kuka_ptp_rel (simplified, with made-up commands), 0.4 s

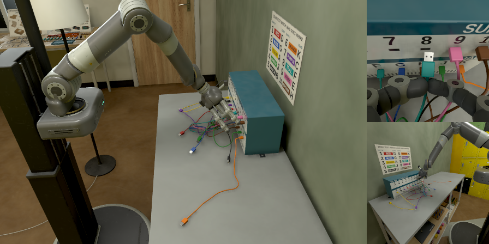R joints 1 48 26 106 77 -42 41, 738 140 144, 66 -13 -74, -12 -99 7, 0, tips 0 -12 159, 30 101 174, 0 8 162, -30 101 173. Torso joints 890. Base. Camera 510 -1015 893, 0 83 -55, 100 -4 -5

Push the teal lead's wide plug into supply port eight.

PTP_REL {A1 -0.01, A2 0.68, A3 -0.22, A4 -0.81, A5 -0.22, A6 0.24, A7 -0.28}
SET_index({index_x 0.0, index_y 3.9, index_z -2.4})
SET_ring({ring_x 0.0, ring_y 3.2, ring_z -2.3})
